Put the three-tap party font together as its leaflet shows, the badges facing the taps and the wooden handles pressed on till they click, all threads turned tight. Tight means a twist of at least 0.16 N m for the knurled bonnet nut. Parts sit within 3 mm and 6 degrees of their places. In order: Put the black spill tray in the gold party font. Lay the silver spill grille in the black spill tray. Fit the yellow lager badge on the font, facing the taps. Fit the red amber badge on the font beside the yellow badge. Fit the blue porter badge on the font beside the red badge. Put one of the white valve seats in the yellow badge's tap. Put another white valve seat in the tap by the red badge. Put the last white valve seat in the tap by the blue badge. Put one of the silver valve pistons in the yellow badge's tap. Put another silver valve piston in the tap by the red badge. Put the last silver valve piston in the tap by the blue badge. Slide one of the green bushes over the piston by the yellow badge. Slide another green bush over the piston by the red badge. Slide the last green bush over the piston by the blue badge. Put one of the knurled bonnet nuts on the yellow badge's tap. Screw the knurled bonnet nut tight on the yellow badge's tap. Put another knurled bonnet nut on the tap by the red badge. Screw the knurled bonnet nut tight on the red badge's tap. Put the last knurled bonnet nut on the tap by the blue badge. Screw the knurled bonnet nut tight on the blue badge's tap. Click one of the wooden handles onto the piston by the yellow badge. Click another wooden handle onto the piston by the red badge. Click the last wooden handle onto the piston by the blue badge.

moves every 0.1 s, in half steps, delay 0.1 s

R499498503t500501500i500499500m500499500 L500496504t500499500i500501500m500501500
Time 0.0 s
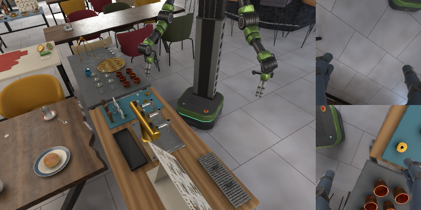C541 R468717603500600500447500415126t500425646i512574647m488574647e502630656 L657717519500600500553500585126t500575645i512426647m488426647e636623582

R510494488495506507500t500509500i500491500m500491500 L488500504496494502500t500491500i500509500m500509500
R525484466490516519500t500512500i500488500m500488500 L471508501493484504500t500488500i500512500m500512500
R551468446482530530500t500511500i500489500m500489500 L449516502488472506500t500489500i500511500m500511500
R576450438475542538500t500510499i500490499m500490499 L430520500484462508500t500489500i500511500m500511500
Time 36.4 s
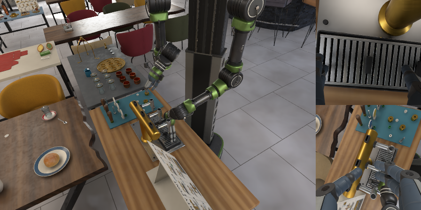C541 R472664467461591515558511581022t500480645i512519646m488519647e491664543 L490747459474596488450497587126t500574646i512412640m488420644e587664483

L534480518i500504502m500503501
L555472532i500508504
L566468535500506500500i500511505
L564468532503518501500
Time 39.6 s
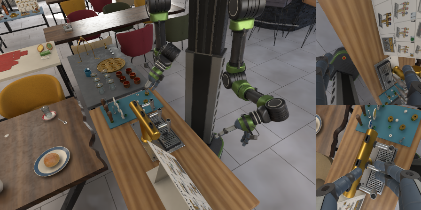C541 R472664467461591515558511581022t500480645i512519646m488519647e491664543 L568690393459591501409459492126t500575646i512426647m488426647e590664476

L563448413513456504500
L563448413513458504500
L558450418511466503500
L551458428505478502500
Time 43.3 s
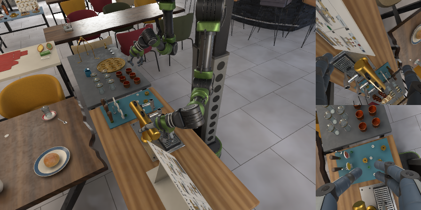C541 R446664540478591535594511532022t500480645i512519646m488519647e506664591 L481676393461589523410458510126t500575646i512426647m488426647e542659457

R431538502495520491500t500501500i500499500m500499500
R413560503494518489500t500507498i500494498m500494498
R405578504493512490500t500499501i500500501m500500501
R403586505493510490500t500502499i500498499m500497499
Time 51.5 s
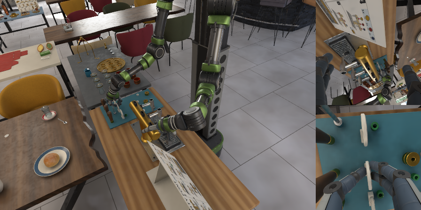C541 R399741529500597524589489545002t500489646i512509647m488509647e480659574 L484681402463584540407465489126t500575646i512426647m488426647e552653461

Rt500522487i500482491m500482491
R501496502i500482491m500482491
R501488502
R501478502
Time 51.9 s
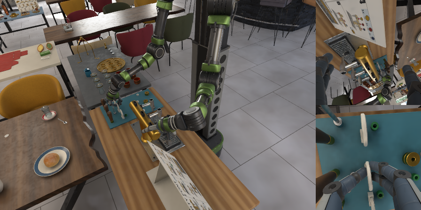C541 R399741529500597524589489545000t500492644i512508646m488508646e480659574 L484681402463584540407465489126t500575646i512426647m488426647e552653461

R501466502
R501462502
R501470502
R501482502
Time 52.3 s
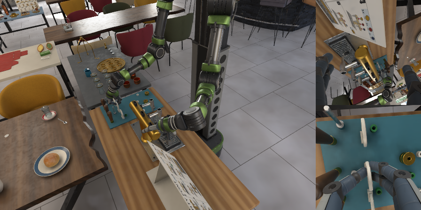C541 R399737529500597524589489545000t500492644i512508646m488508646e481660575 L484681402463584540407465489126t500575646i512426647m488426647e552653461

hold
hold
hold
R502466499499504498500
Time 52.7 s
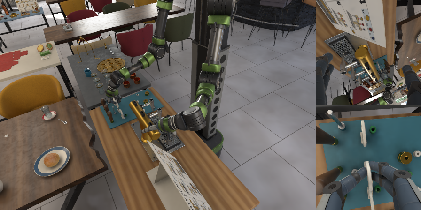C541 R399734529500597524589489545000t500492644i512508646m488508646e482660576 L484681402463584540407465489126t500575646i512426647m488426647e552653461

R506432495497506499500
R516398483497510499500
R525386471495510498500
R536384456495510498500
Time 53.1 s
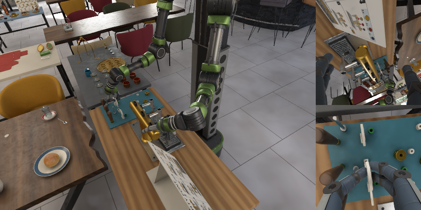C541 R400726527501597522590489543000t500492644i512508646m488508646e483660576 L484681402463584540407465489126t500575646i512426647m488426647e552653461

R545388445495510498500
R555398433496510497500
R561406423496510497500
R566418416496508497500
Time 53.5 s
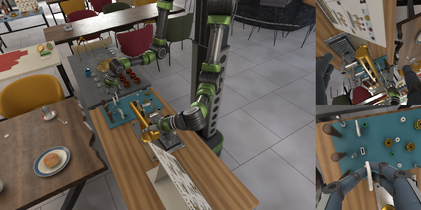C541 R407707519502598519592490538000t500492644i512508646m488508646e484660574 L484681402463584540407465489126t500575646i512426647m488426647e552653461

R569426412495506498500
R573434407495506498500t500520489
R574440405495504498500
R578448403495504498500
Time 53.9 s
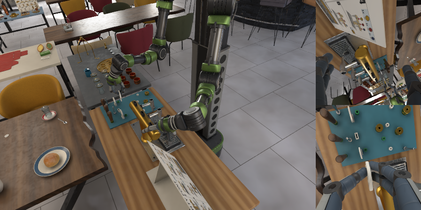C541 R418694503504599517594491534000t500492644i512508646m488508646e484658567 L484681401463584540407465489126t500575646i512426647m488426647e552653461

R577454401495502498500
R580458399495502498500
R580462399495500498500
R582466398495500498500
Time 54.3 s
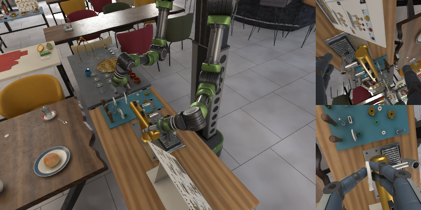C541 R431686486504599514594491533000t500492644i512508646m488508646e485655557 L484681401463584540407465489126t500575646i512426647m488426647e552653461

R581472397495500498500
R581476397495498498500
R583480396494496497500
R583484396494494497500
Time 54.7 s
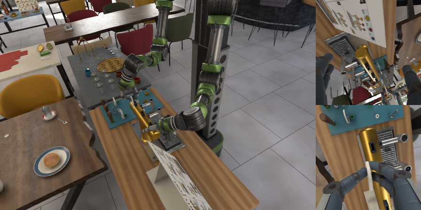C541 R445681468505599511594491533000t500492644i512508646m488508646e487650546 L484681401463584540407465489126t500575646i512426647m488426647e552653461

R583488396493494499500
R583496396493490499500
R580502399493488499500
R567512417495486498500
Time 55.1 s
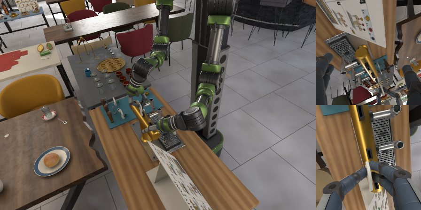C541 R459679450506599509592492537000t500492644i512508646m488508646e491643534 L484681401463584540407465489126t500575646i512426647m488426647e552653461

R551516442497486499500
R529514469497488499500
L500498504
hold
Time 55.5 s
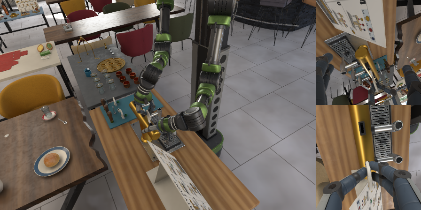C541 R468682438506600508590492544000t500492644i512508646m488508646e494636527 L484681401463584540407465489126t500575646i512426647m488426647e552653462

hold
hold
hold
R500502500503498496500
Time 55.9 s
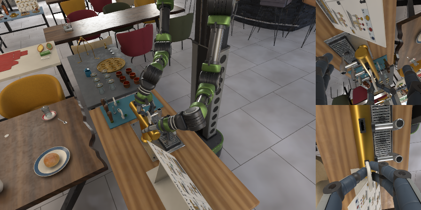C541 R469682437506600507589492546000t500492644i512508646m488508646e494637527 L484681402463584540407465489126t500575646i512426647m488426647e552654462

R501506497506498490500
R501508497t500519490i500481491m500481491
R501510502
R498506505502500499500
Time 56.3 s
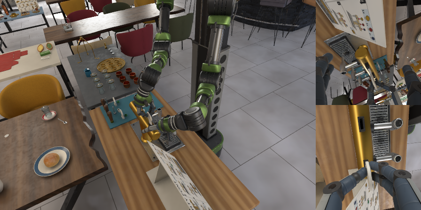C541 R469683436510599510588487546000t500491644i512508646m488508646e493635525 L484681401463584540407465489126t500575646i512426647m488426647e552653462

R499504507504500503500
R503502501513500507500
R506502495520500512500
R505500493519500510500
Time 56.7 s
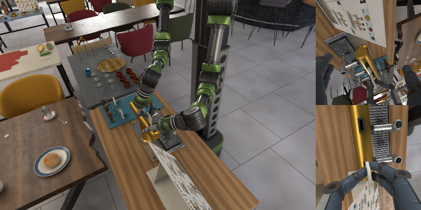C541 R469685437508599514588487546000t500491644i512508646m488508646e493633524 L484681402463584540407465489126t500575646i512426647m488426647e552654462

R505500497
hold
R500498504
hold
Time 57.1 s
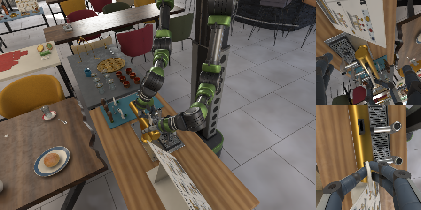C541 R469685436504598521588487545000t500491644i512508646m488508646e494627518 L484681401463584540407465489126t500575646i512426647m488426647e552654462

hold
R502504499504500503500
R504510495509500504500
R504514495509498504500
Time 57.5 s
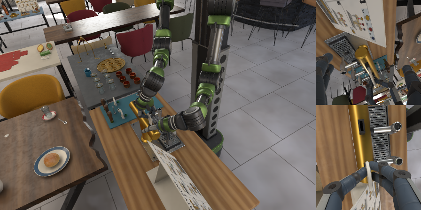C541 R469685435504598522589487544000t500491644i512508646m488508646e494627518 L484681402463584540407465489126t500575646i512426647m488426647e552654462

R504514500
R504510503501500502500
hold
hold
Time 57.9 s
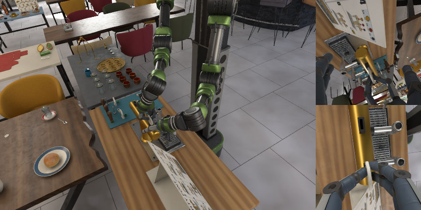C541 R470688435502597525589487545000t500491644i512508646m488508646e495622515 L484681401463584540407465489126t500575646i512426647m488426647e552654462

hold
hold
Rt500515493i500485493m500485493
Rt500505498i500495498m500495498
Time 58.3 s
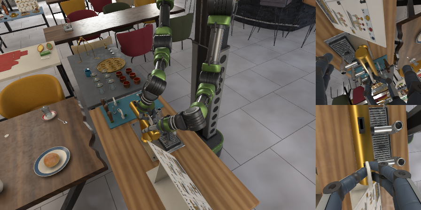C541 R470688435502597525589487544000t500491644i512508646m488508646e495622515 L484681402463584540407465489126t500575646i512426647m488426647e552654462

Rt500499500i500501500m500501500
Rt500498500i500502500m500502500
Rt500497500i500503500m500503500
Rt500496500i500504500m500504500
R500498504t500494500i500505500m500505500
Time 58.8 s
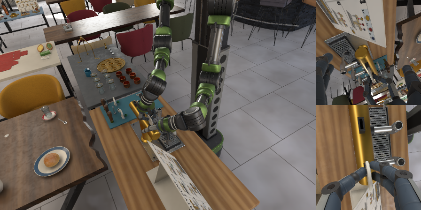C541 R470688435502597525589487544005t500488645i512511646m488511646e495622515 L484681402463584540407465489126t500575646i512426647m488426647e552653462

Rt500496500
Ri500503500
Rt500499501
R500494504m500501500
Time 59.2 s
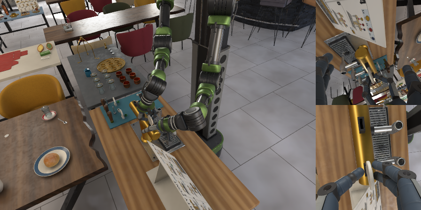C541 R470688435502597525589487544014t500484645i512515646m488515646e495622515 L484681401463584540407465489126t500575646i512426647m488426647e552654462

R500474504
R497452508
R480438531501500502500
R460440562504500503500
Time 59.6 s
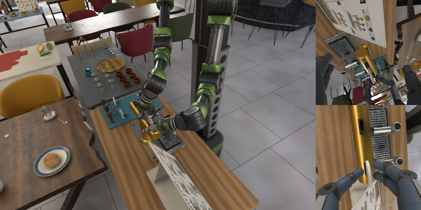C541 R470686435502597525589487544016t500483646i512516647m488516646e495623515 L484681401463584540407465489126t500575646i512426647m488426647e552654462

R439464591506500503500
R426490609508500503500
R419512617509500504500
R417524618509500504500
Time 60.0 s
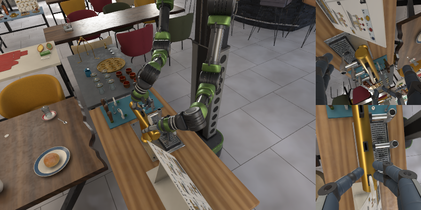C541 R461678447500596527589488544016t500483646i512516647m488516646e492634524 L484681402463584540407465489126t500575646i512426647m488426647e552654462

R419532617509500504500
R420536614509500504500
R422538613507500505500
R422540613507500505500
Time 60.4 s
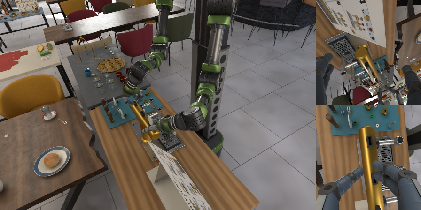C541 R447683466498595531589488544016t500483646i512516647m488516646e488645538 L484681401463584540407465489126t500575646i512426647m488426647e552653462

R422544613507500505500
R422546613507500505500
R422548613507500505500
R423548612507500505500
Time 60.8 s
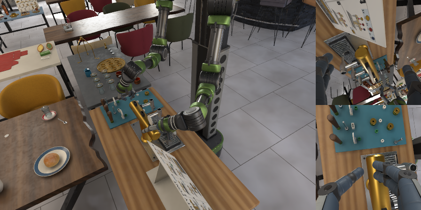C541 R433690485496594535590488543016t500483646i512516647m488516646e486652551 L484681402463584540407465489126t500575646i512426647m488426647e552653461

R422550611509500504500
R424552610
R424556610506498503500
R424556610507498505500
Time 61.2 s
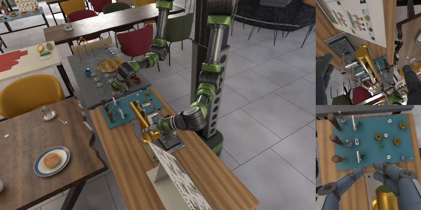C541 R420699503494592539590488542016t500483646i512516647m488516646e485657562 L484681402463584540407465489126t500575646i512426647m488426647e552653461

R426560609507500505500
R425562607507500505500
R427564606507500505500
R428568603507500505500
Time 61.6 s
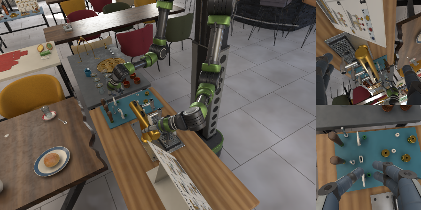C541 R409707519492590542590488542016t500483646i512516647m488516646e484659570 L484681402463584540407465489126t500575646i512426647m488426647e552653461

R430574600507500505500
R436578592505498506500
R450576573
R466566552
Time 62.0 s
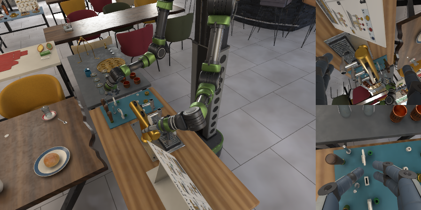C541 R395721538490588546590489542016t500483646i512516647m488516646e483660575 L484681402463584540407465489126t500575646i512426647m488426647e552653461

R484542529
R493520513
hold
R501500502500500500500
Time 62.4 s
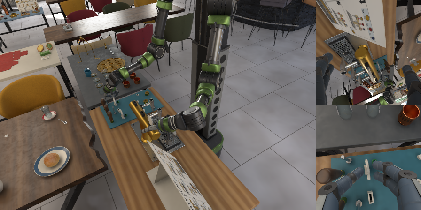C541 R390730544488588547590489542016t500483646i512516647m488516646e481660576 L484681402463584540407465489126t500575646i512426647m488426647e552653461

hold
hold
R502512504
R502524504
R503544505
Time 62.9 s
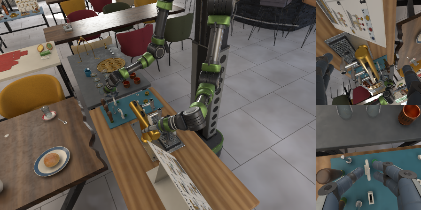C541 R390730544488587547590489542016t500483646i512516647m488516646e481660576 L484681402463584540407465489126t500575646i512426647m488426647e552653461

R502554504
R502552504
R501538502
R501522502
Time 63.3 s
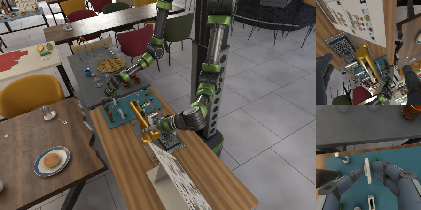C541 R391738545489587547590489542016t500483646i512516647m488516646e479659574 L484681402463584540407465489126t500575646i512426647m488426647e552653461

hold
R501502502
hold
hold
Rt500505500i500495500m500495500
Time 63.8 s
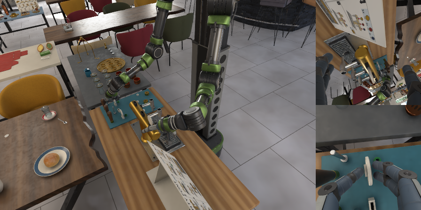C541 R391741545488587547590489542016t500483646i512516647m488516646e478659574 L484681402463584540407465489126t500575646i512426647m488426647e552653461

hold
Rt500506500i500495500m500495500
Rt500506500i500495500m500495500
Rt500506500i500495500m500495500
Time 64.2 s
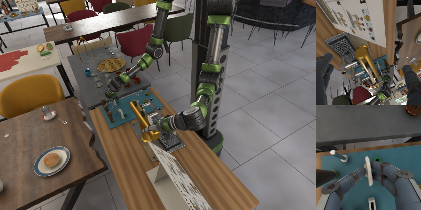C541 R391741545488587547590489542006t500488646i512511647m488512647e478659574 L484681402463584540407465489126t500575646i512426647m488426647e552653461

Rt500501500i500495500m500495500
Rt500506497i500496498m500496498
Rt500515492i500490495m500490495
Rt500523486i500484491m500484491
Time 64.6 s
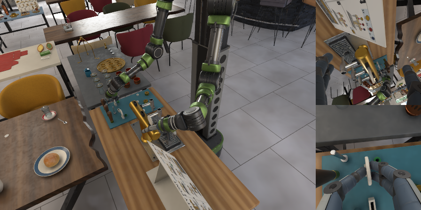C541 R391741545488587547590489542002t500490646i512509647m488509647e478659574 L484681402463584540407465489126t500575646i512426647m488426647e552653461

Rt500524486i500482491m500483491
R501494502m500482491
R501484502t500522488
R501472502
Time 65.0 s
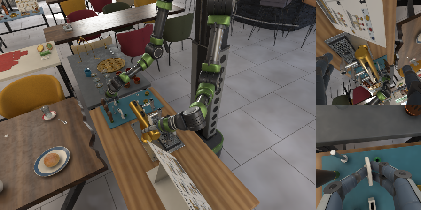C541 R391741545488587547590489542000t500492644i512509646m488509646e478659574 L484681402463584540407465489126t500575646i512426647m488426647e552653461

R501462502
R501464502
R501476502
hold
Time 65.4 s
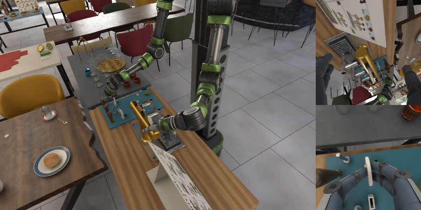C541 R391735545488588547590489542000t500492644i512509646m488509646e480659575 L484681402463584540407465489126t500575646i512426647m488426647e552653461

R501496502
hold
hold
R505464497497504499500
R511430490497508499500
